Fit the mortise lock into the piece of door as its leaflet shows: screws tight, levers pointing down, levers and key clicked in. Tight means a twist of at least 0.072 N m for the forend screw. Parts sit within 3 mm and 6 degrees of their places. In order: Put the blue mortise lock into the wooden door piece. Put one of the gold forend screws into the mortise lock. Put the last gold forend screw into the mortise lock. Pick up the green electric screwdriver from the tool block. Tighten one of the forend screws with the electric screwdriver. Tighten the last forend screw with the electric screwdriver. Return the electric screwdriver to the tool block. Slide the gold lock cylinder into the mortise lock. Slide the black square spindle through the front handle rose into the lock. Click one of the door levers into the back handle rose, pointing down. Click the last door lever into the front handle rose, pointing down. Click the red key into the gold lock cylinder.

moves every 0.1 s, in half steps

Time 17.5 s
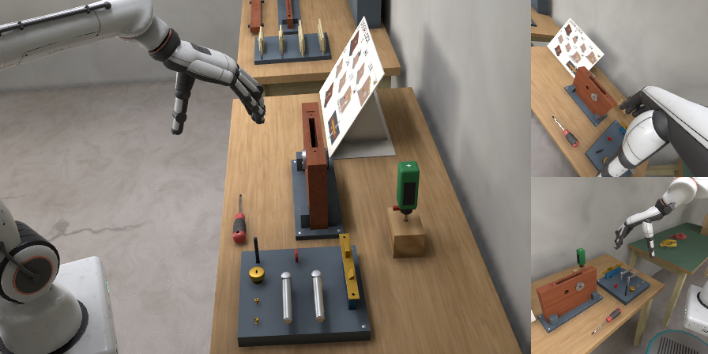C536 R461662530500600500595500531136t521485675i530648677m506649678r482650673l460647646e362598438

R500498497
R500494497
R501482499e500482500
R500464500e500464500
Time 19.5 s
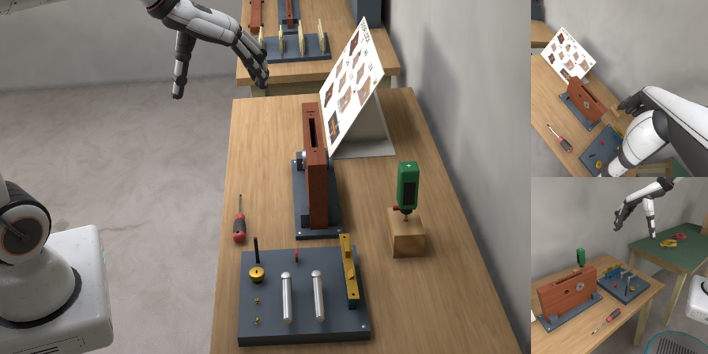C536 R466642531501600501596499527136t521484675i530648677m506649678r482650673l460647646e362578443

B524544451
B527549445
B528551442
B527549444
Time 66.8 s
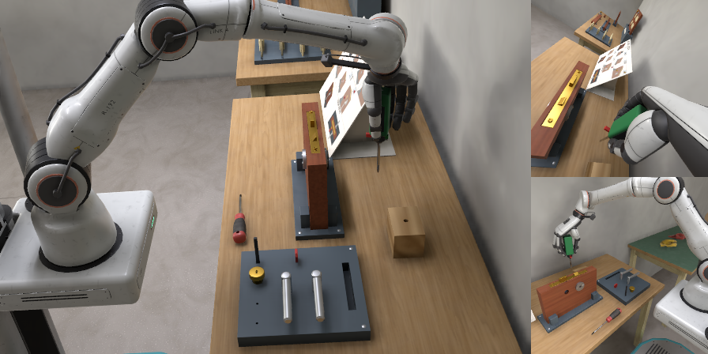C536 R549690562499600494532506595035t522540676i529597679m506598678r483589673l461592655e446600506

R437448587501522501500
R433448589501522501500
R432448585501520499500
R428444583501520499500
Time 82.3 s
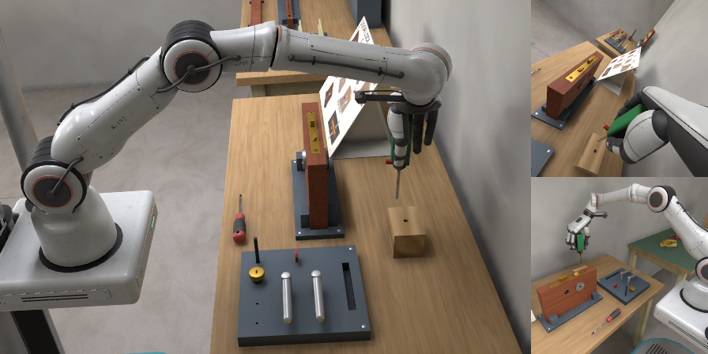C536 R560697535501600498507502600034t527541676i529598679m505595678r483589673l461592655e459612496

R530552468500484497500
R514538483500490497500
R503522494499496499500t503541484
R499514499
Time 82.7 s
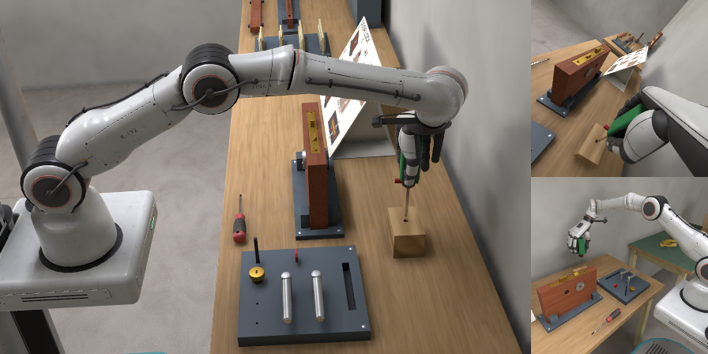C536 R564705532502600498500502600034t528541676i529598679m505595678r483589673l461592655e466623495

R497506500
R499498499501500499500
hold
R497496497
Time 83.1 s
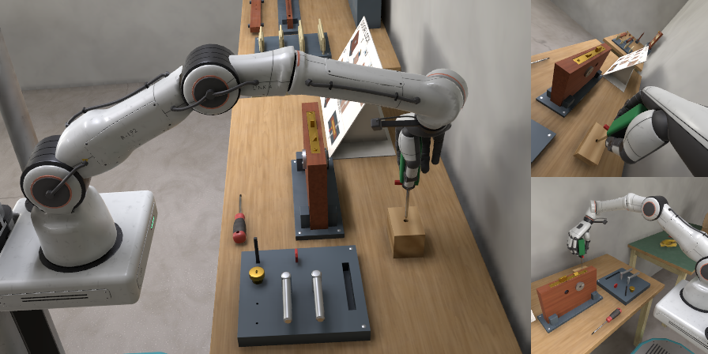C536 R564706532503600498500502600034t528541676i529598679m505595678r483589673l461592655e466623495

hold
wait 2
Rt503541484
hold
R497496500
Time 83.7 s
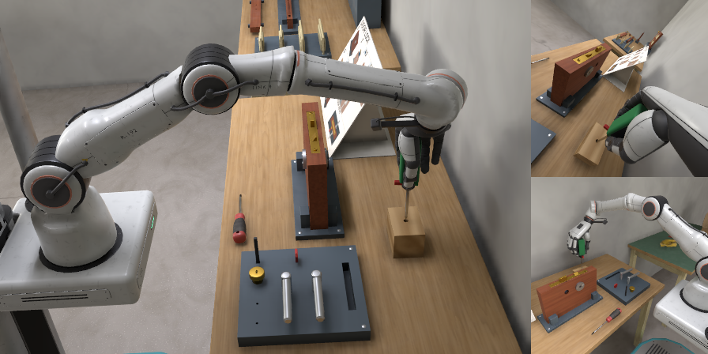C536 R564706532503600498500502600034t529541676i529598679m505595678r483589673l461592655e466623495

hold
hold
hold
R497498500500488500500
R496500501501478499500
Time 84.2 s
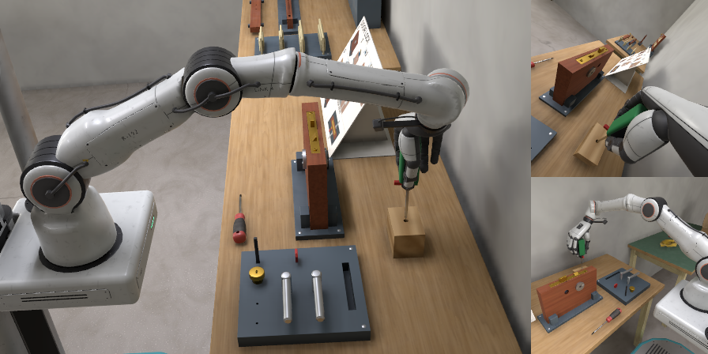C536 R564706532503600499494502600034t529541676i529598679m505595678r483589673l461592655e467624495

R497510503503480500500
R497516500501488501500
R499528499t503541484
R499536499
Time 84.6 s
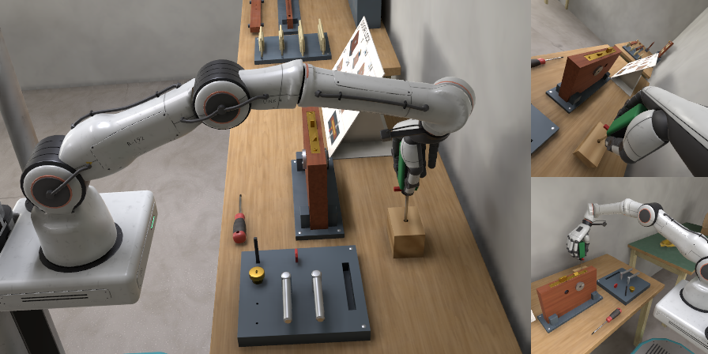C536 R564712532503600499486501599034t530541676i529598679m505595678r483589673l461592655e470631495

R497546500
R497550500
R496544499
R497530497t502532489i500478494m500490496
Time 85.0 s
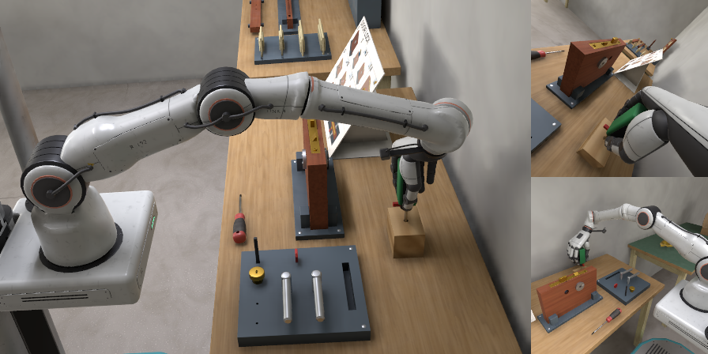C536 R564722532502600499487501599034t530541676i529598679m505594678r483589673l461592655e471635495

R497514497t501511497i500493498m500497499
R499504499t500499500i500501500m500501500r500501500
Ri500501500r500502500l500502500
R497496500t499498500i500501500m500502500r500503500l500503500
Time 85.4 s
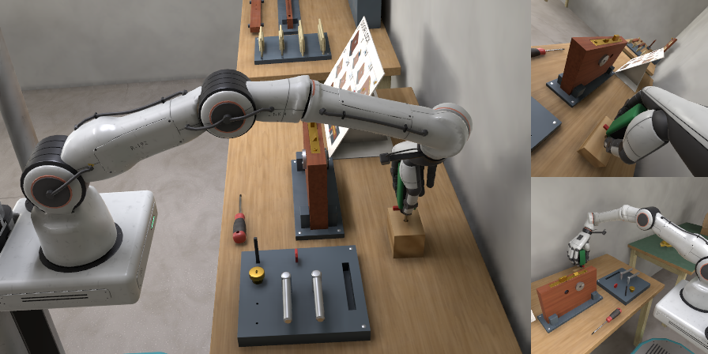C536 R564724532503600499487501599039t530538676i529600679m505596678r483591673l461593655e471636495

Rt500499500i500502500m500502500r500503500l500504500
Rt498494500i500504500m500506500r500507500l500507500
Rt494488500i500508499m500510500r500514500l500515500
R497496497t493489500m501510500r500514500l500514500
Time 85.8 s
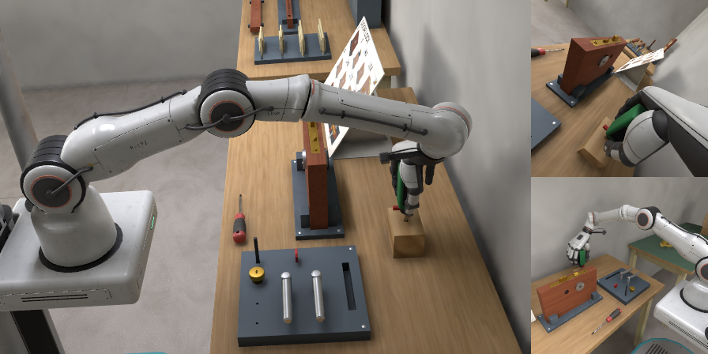C536 R564724533503600499487501599049t528532677i529604679m505602678r483599673l460601655e471636495

R497480497t494493500i501504499m501505500
R497458497i501500500
R499434499t498500500
R499418499
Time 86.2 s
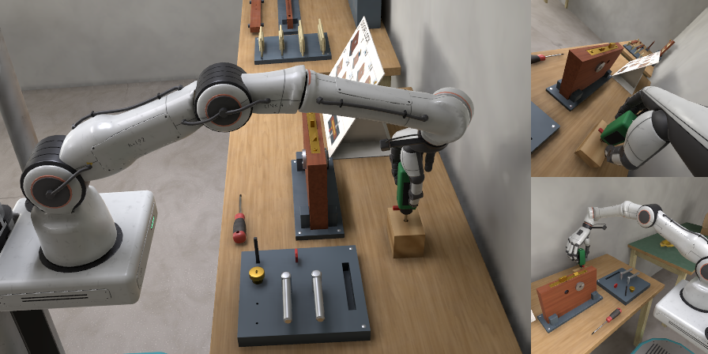C536 R564713532503600500487501599060t522526676i530607678m506607678r483608673l460610655e470632495

R497410500
R496412499
R489416497
R480428491
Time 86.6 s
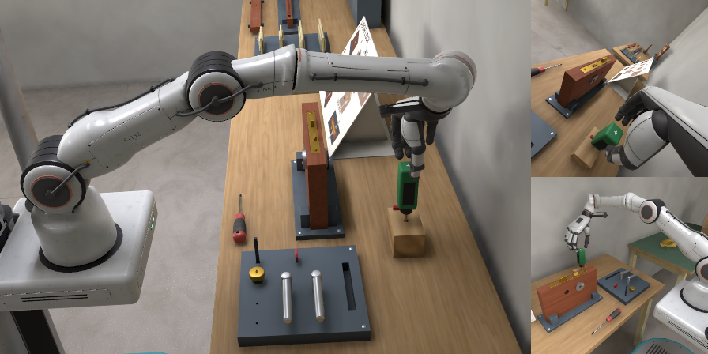C536 R563695532503600500487501599060t522526676i530607678m506607678r483608673l460610655e468627495

R472456489
R468486487
R477498491
R490498496500500500500
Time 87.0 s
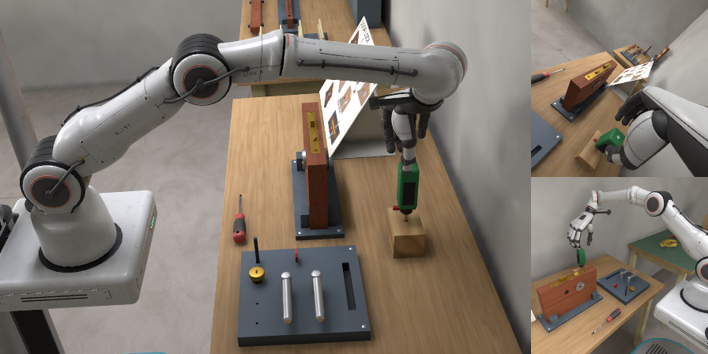C536 R558692530503600500487501599060t522526676i530607678m506607678r483608673l460610655e463618494

hold
hold
hold
Rt499495501i500506501m500502500r500499499
Rt499483502i501520502m500513501r500480491l502492499
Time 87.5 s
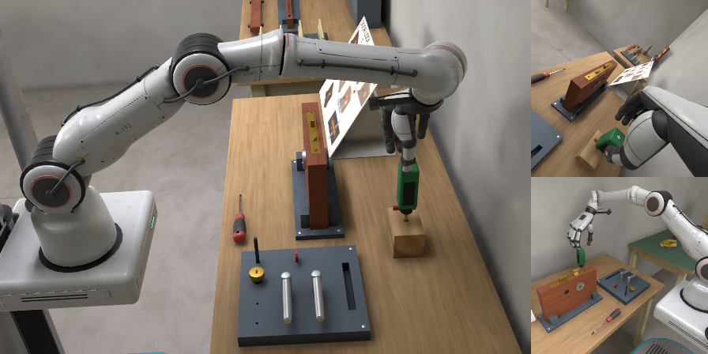C536 R558692530503600499487501599062t522525677i530608679m506608678r483607673l460610655e463618494

Rt500470501i502528501m502528501r502458468l506465487
Rt501467498i503533497m503535500r503454441l510445457
Rt501475497m503528499r501473437l507457436
Rt500487497r500493460l503482450
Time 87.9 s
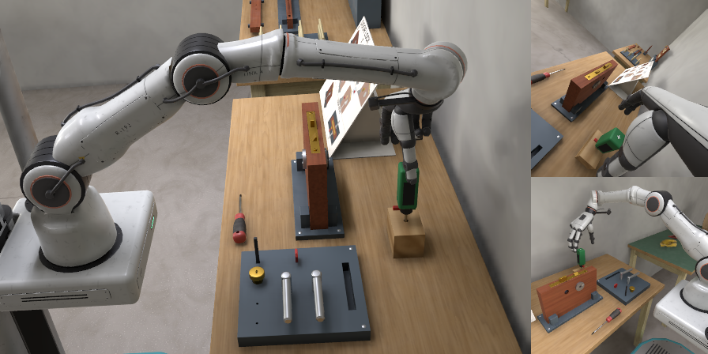C536 R558692530503600499487501599136t522486676i533647677m509646679r485557605l470553601e463618494

Rr501499482
Rr501499494l501500495
Ri500501500r501500497l501500497
Rt500505501i500498501m500499499r500500497l500501495
